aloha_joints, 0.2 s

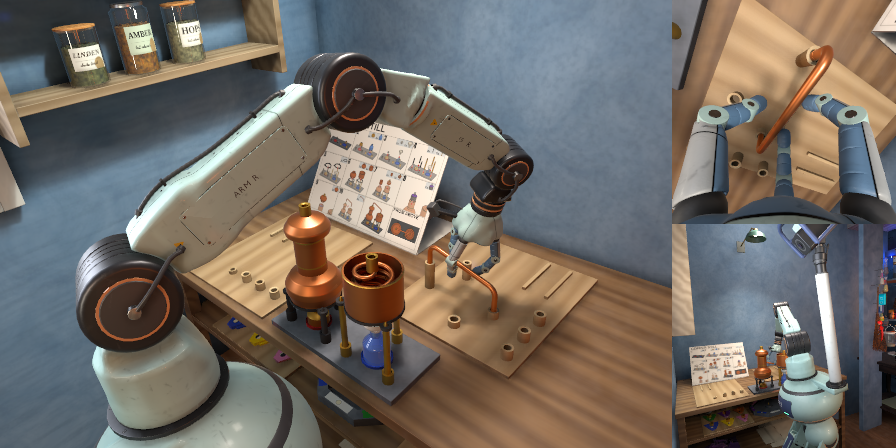R joints 107 58 71 25 62 -30, -143 -595 884, 28 2 -96, -2 -100 -3, 47, tips 0 -31 148, 28 16 148, -28 16 148. Torso joints 274. Base. Camera -579 149 1472, 64 -59 -49, -71 -70 -8
[1.870, 1.005, 1.246, 0.444, 1.087, -0.523, 0.33, 0.000, -0.031, 0.148, 0.028, 0.016, 0.148, -0.028, 0.016, 0.148, 0.274, 0.000, 0.000, 0.000]

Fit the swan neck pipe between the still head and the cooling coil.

[1.870, 1.005, 1.246, 0.444, 1.087, -0.523, 0.27, 0.000, -0.027, 0.148, 0.023, 0.013, 0.147, -0.024, 0.013, 0.148, 0.274, 0.000, 0.000, 0.000]
